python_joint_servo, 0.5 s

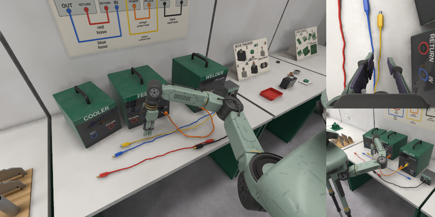R joints 35 93 -75 96 100 -92 -23, 737 167 920, 1 23 -97, 100 -8 0, 36. Torso joints 621. Base. Camera 173 370 1552, 68 -37 -63, -48 -88 0
arm.servo_j([0.615, 1.625, -1.313, 1.678, 1.750, -1.610, -0.397])
arm.gripper.move(0.036)
torso.move(0.621)
base.move(0.000, 0.000, 0.000)

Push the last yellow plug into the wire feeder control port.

arm.servo_j([0.616, 1.625, -1.313, 1.679, 1.750, -1.610, -0.397])
base.move(0.003, 0.083, 0.001)
